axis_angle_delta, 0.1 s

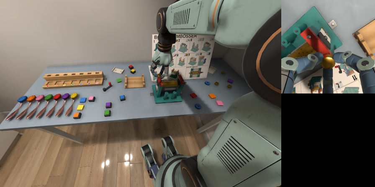R 421 -53 148, -1 -3 -100, 99 13 -1, 19, tips 0 -18 147, 15 9 146, -14 8 146. Base. Camera 76 184 508, 57 -20 -80, -34 -94 0

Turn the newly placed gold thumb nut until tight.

position: 0.0 0.1 0.1; rotation: -0.01 -0.04 -1.00 26.5; gripper: 0.4; thumb: 0.0 2.0 -1.0; index: -2.4 -1.4 -1.5; middle: 2.3 -1.3 -1.5
base: 0.0 0.0 0.0
